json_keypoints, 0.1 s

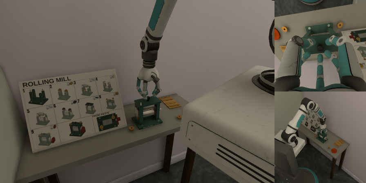R 572 -100 971, -1 1 -100, 97 22 0, 34, tips 0 -35 147, 34 -11 146, 12 16 147, -12 17 147, -36 -12 146. Base. Camera 45 405 1364, 68 -57 -46, -64 -77 0
{"arm": {"points": [572.3, -102.0, 1090.8, 545.0, -106.5, 970.9, 598.1, -94.4, 970.8], "thumb": [0.0, -34.7, 146.8], "index": [34.5, -11.2, 146.5], "middle": [12.1, 16.4, 146.5], "ring": [-12.4, 16.6, 146.7], "little": [-36.5, -12.2, 146.2]}, "base": [0.0, 0.0, 0.000]}

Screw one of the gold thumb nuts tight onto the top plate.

{"arm": {"points": [570.5, -96.8, 1097.3, 545.3, -102.4, 977.0, 598.1, -89.4, 977.7], "thumb": [0.0, -34.8, 146.7], "index": [34.6, -11.3, 146.4], "middle": [12.3, 16.5, 146.5], "ring": [-12.4, 15.9, 146.7], "little": [-36.6, -12.3, 146.1]}, "base": [-0.1, -0.1, 0.000]}
